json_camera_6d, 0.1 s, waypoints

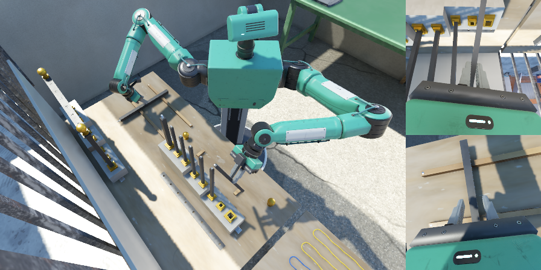R -350 -210 1403, 41 19 89, 65 62 -44, 40. L 115 165 900, -43 81 40, 56 58 -58, 12. Base. Camera 1121, -3 -55 -84
{"right": {"position": [-0.350, -0.210, 1.403], "rotation": [0.638, -0.759, -0.130, 0.651, 0.622, -0.435], "gripper": 0.040}, "left": {"position": [0.115, 0.165, 0.900], "rotation": [0.705, 0.030, 0.708, 0.562, 0.585, -0.585], "gripper": 0.012}, "base": [0.000, 0.000, 0.000]}

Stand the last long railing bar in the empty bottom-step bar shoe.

{"right": {"position": [-0.350, -0.210, 1.404], "rotation": [0.636, -0.762, -0.124, 0.659, 0.619, -0.427], "gripper": 0.040}, "left": {"position": [0.102, 0.180, 0.895], "rotation": [0.644, 0.018, 0.765, 0.603, 0.604, -0.521], "gripper": 0.000}, "base": [0.000, 0.000, 0.000]}
